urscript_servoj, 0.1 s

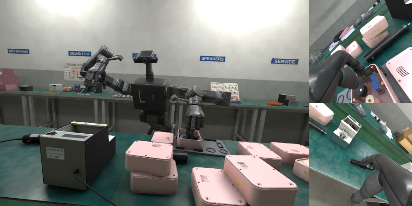R joints 136 36 -85 97 86 -86 53, 572 -112 234, 0 0 -100, 98 18 0, 96, tips 15 -12 123, 21 106 124, 4 106 125, -13 107 122, -28 104 102. L joints 104 76 -80 112 51 -59 53, 608 385 66, 28 3 -96, -95 -14 -28, 1, tips 15 -37 124, 25 -53 126, 6 -54 125, -10 -42 56, -22 -42 51. Torso joints 99. Base. Camera 1221 432 303, -93 -32 -17, -33 94 5
servoj([2.3799, 0.6311, -1.4784, 1.6983, 1.5096, -1.4997, 0.9179]) # right
rq_move(0) # right
set_thumb([0.015, -0.012, 0.123]) # right
set_index([0.021, 0.106, 0.124]) # right
set_middle([0.004, 0.106, 0.125]) # right
set_ring([-0.013, 0.107, 0.122]) # right
set_little([-0.028, 0.104, 0.102]) # right
servoj([1.8206, 1.3307, -1.3978, 1.9517, 0.8986, -1.0328, 0.9303]) # left
rq_move(252) # left
set_thumb([0.015, -0.037, 0.124]) # left
set_index([0.025, -0.053, 0.126]) # left
set_middle([0.006, -0.054, 0.125]) # left
set_ring([-0.010, -0.042, 0.056]) # left
set_little([-0.022, -0.042, 0.051]) # left
set_torso([0.099])
set_base([0.000, 0.000, 0.0000])

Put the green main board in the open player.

servoj([1.8120, 1.3326, -1.4005, 1.9536, 0.8856, -1.0199, 0.9355]) # left
rq_move(255) # left
set_thumb([0.019, -0.054, 0.118]) # left
set_index([0.021, -0.042, 0.121]) # left
set_middle([0.006, -0.048, 0.122]) # left
set_ring([-0.010, -0.043, 0.056]) # left
set_little([-0.021, -0.041, 0.051]) # left
